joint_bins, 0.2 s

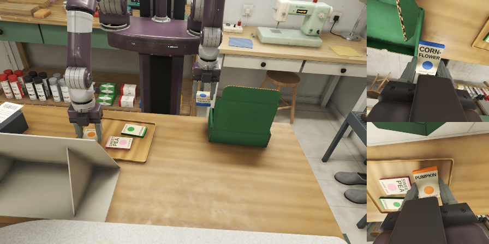R joints -1 56 15 76 0 32 -4, 533 -184 864, 1 0 -100, 8 -100 0, 53. L joints 2 20 25 119 -1 16 -2, 361 201 954, 0 0 -100, -1 -100 0, 53. Torso joints 770. Base. Camera 1186 111 1473, -78 2 -62, -3 100 7

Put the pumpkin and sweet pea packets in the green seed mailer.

128 123 128 131 128 130 128 119 128 128 128 128 128 128 128 119 128 128 128 128
